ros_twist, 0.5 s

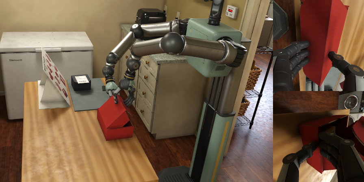R 557 -115 938, -1 77 -64, 0 64 77, 5, tips 0 -12 145, 23 10 147, 0 11 147, -23 10 147. L 552 3 1026, 22 1 -98, 98 1 22, 43, tips 0 31 145, 23 -29 146, 0 -30 147, -23 -30 147. Base. Camera 991 1367 1821, -32 -84 -45, -95 32 9

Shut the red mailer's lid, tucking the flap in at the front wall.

right_twist: {linear: {x: 0.001, y: -0.001, z: 0.000}, angular: {x: 0.00, y: 0.00, z: 0.00}}
right_gripper: {position: 0.003}
right_thumb: {thumb_x: 0.000, thumb_y: 0.000, thumb_z: 0.000}
right_index: {index_x: 0.000, index_y: -0.002, index_z: 0.000}
right_middle: {middle_x: 0.000, middle_y: -0.003, middle_z: 0.001}
right_ring: {ring_x: 0.000, ring_y: 0.000, ring_z: 0.000}
left_twist: {linear: {x: -0.022, y: 0.000, z: -0.095}, angular: {x: 0.01, y: -0.54, z: 0.00}}
left_gripper: {position: 0.041}
left_thumb: {thumb_x: 0.000, thumb_y: 0.000, thumb_z: 0.000}
left_index: {index_x: 0.000, index_y: 0.000, index_z: 0.000}
left_middle: {middle_x: 0.000, middle_y: 0.002, middle_z: -0.002}
left_ring: {ring_x: 0.000, ring_y: 0.000, ring_z: 0.000}
cmd_vel: {linear: {x: 0.000, y: 0.000}, angular: {z: 0.000}}
